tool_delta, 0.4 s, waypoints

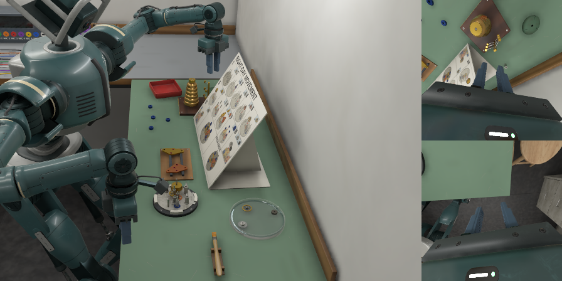R -154 794 820, 0 100 0, 26 0 -96, 40. L 48 763 1644, 4 100 -6, 73 1 68, 22. Base. Camera 935, 3 55 84, 100 -5 0

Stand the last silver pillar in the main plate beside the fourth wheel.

R500499499 L493551518504497562500 B500500500
